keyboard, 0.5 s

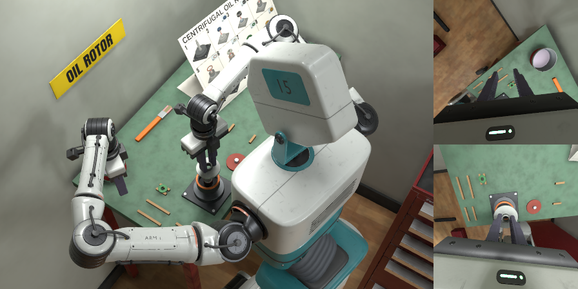R -75 1271 808, 1 100 0, 75 -1 66, 23. L -325 1271 748, 0 100 0, -44 0 90, 44. Base. Camera 2276, -3 82 57, 100 4 0

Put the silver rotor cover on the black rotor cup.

R> a2 f8 s3 x23
